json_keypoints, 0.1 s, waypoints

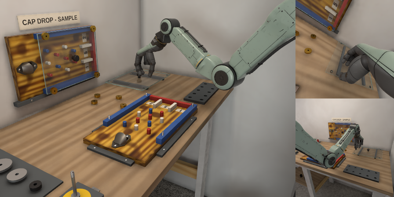R 676 307 95, -1 1 -100, 86 51 0, 36, tips 19 28 148, 31 83 150, 8 84 150, -14 48 80. Base. Camera -454 685 455, 87 -30 -39, -33 -95 0
{"arm": {"points": [677.1, 305.2, 215.0, 652.3, 292.5, 95.0, 700.4, 321.3, 95.1], "thumb": [19.1, 28.4, 148.3], "index": [30.5, 83.5, 149.9], "middle": [8.1, 83.7, 149.9], "ring": [-13.6, 48.1, 79.6]}, "base": [0.0, 0.0, 0.000]}

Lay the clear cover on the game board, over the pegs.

{"arm": {"points": [726.3, 304.1, 214.8, 701.9, 291.7, 94.5, 751.5, 319.1, 95.0], "thumb": [19.2, 28.3, 148.3], "index": [30.5, 83.0, 149.9], "middle": [8.0, 84.1, 149.2], "ring": [-13.5, 48.1, 79.7]}, "base": [0.9, 0.0, -0.001]}
